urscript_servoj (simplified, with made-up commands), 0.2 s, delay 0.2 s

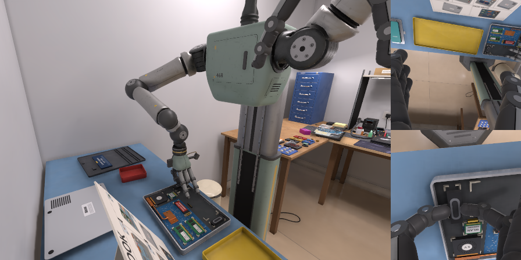R joints 63 31 -109 119 -66 -37 85, 293 -97 27, 1 7 -100, 4 100 7, 12, tips 0 -16 129, 23 94 136, 0 13 131, -23 89 140. L joints -5 138 21 117 -74 47 -135, 412 364 513, 0 0 -100, 0 -100 0, 126, tips 0 76 145, 23 -74 147, 0 -74 147, -23 -74 147. Torso joints 852. Base. Camera 690 464 482, -62 -73 -28, -77 64 3
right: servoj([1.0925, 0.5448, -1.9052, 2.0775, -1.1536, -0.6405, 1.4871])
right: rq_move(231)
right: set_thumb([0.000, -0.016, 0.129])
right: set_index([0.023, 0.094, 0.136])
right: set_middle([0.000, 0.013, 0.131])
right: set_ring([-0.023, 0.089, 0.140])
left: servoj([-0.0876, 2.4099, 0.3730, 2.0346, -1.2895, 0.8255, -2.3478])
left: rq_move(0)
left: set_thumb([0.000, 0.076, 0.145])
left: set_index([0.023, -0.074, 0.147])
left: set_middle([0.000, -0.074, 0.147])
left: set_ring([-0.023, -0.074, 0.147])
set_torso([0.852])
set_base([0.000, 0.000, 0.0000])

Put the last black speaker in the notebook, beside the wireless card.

right: servoj([1.0757, 0.5504, -1.9134, 2.0604, -1.1250, -0.6545, 1.4474])
right: rq_move(255)
right: set_thumb([0.000, -0.014, 0.127])
right: set_index([0.023, 0.095, 0.136])
right: set_middle([0.000, 0.010, 0.128])
right: set_ring([-0.023, 0.093, 0.137])
set_base([0.000, 0.000, 0.0001])
